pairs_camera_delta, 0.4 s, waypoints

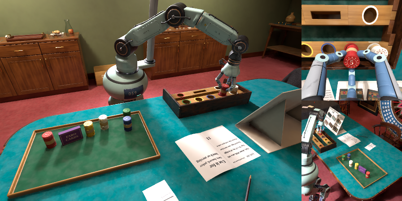R 430 -79 993, -2 77 64, 98 15 -14, 32, tips 0 -23 146, 19 12 145, -22 13 146. Base. Camera 558, -2 -86 -51

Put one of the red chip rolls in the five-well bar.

position x=+2 y=+6 z=-2 grip=-14 thumb thumb_x=+0 thumb_y=+22 thumb_z=-12 index index_x=-28 index_y=-15 index_z=-18 middle middle_x=+28 middle_y=-17 middle_z=-17 | base forward=-1 left=+0 turn_left=+0.0
